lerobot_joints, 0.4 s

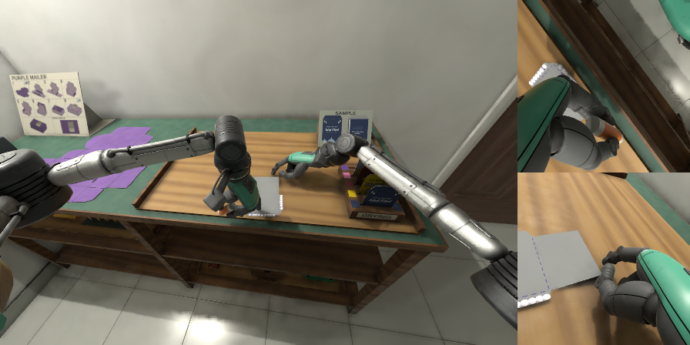R joints 75 11 -61 60 85 -56 -23, 614 91 770, -17 26 -95, 52 85 14, 0, tips 33 78 95, 28 109 121, 5 40 64, -10 37 59, -22 38 55. L joints 89 57 -78 122 75 -96 -17, 429 218 826, -1 67 -74, -19 73 66, 12, tips 16 -32 124, 21 -59 127, 4 -58 126, -23 -133 110, -20 -37 55. Torso joints 159. Base. Head 18 29. Camera 190 28 1204, 69 27 -67, 30 -95 -7
{"right_j1.pos": 74.5, "right_j2.pos": 10.7, "right_j3.pos": -61.1, "right_j4.pos": 59.7, "right_j5.pos": 85.1, "right_j6.pos": -55.8, "right_j7.pos": -22.7, "right_grip.pos": 0, "right_thumb_x.pos": 32.9, "right_thumb_y.pos": 78.0, "right_thumb_z.pos": 94.6, "right_index_x.pos": 28.4, "right_index_y.pos": 109.4, "right_index_z.pos": 121.1, "right_middle_x.pos": 5.2, "right_middle_y.pos": 40.2, "right_middle_z.pos": 64.2, "right_ring_x.pos": -9.9, "right_ring_y.pos": 37.3, "right_ring_z.pos": 59.0, "right_little_x.pos": -22.2, "right_little_y.pos": 37.7, "right_little_z.pos": 54.9, "left_j1.pos": 88.8, "left_j2.pos": 56.5, "left_j3.pos": -78.4, "left_j4.pos": 122.0, "left_j5.pos": 74.8, "left_j6.pos": -95.8, "left_j7.pos": -17.4, "left_grip.pos": 12, "left_thumb_x.pos": 15.8, "left_thumb_y.pos": -31.7, "left_thumb_z.pos": 123.9, "left_index_x.pos": 21.1, "left_index_y.pos": -59.2, "left_index_z.pos": 127.0, "left_middle_x.pos": 4.0, "left_middle_y.pos": -57.6, "left_middle_z.pos": 125.7, "left_ring_x.pos": -23.4, "left_ring_y.pos": -132.6, "left_ring_z.pos": 109.7, "left_little_x.pos": -20.4, "left_little_y.pos": -37.3, "left_little_z.pos": 54.7, "t1.pos": 158.8, "forward.pos": 0.0, "left.pos": 0.0, "turn_left.pos": 0.0, "pan.pos": 18.1, "tilt.pos": 29.3}

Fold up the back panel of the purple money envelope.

{"right_j1.pos": 72.8, "right_j2.pos": 12.5, "right_j3.pos": -61.4, "right_j4.pos": 63.3, "right_j5.pos": 84.2, "right_j6.pos": -54.9, "right_j7.pos": -21.3, "right_grip.pos": 0, "right_thumb_x.pos": 32.9, "right_thumb_y.pos": 78.5, "right_thumb_z.pos": 94.6, "right_index_x.pos": 28.4, "right_index_y.pos": 109.5, "right_index_z.pos": 121.1, "right_middle_x.pos": 5.2, "right_middle_y.pos": 39.6, "right_middle_z.pos": 64.8, "right_ring_x.pos": -9.9, "right_ring_y.pos": 37.3, "right_ring_z.pos": 58.9, "right_little_x.pos": -21.7, "right_little_y.pos": 38.1, "right_little_z.pos": 55.2, "left_j1.pos": 87.4, "left_j2.pos": 56.2, "left_j3.pos": -79.2, "left_j4.pos": 122.0, "left_j5.pos": 72.5, "left_j6.pos": -94.1, "left_j7.pos": -16.6, "left_grip.pos": 0, "left_thumb_x.pos": 16.5, "left_thumb_y.pos": -42.9, "left_thumb_z.pos": 120.7, "left_index_x.pos": 20.6, "left_index_y.pos": -50.7, "left_index_z.pos": 123.9, "left_middle_x.pos": 4.1, "left_middle_y.pos": -52.9, "left_middle_z.pos": 123.3, "left_ring_x.pos": -23.2, "left_ring_y.pos": -134.4, "left_ring_z.pos": 107.8, "left_little_x.pos": -20.2, "left_little_y.pos": -36.7, "left_little_z.pos": 55.3, "t1.pos": 158.7, "forward.pos": 0.0, "left.pos": 0.0, "turn_left.pos": 0.0, "pan.pos": 18.0, "tilt.pos": 29.3}
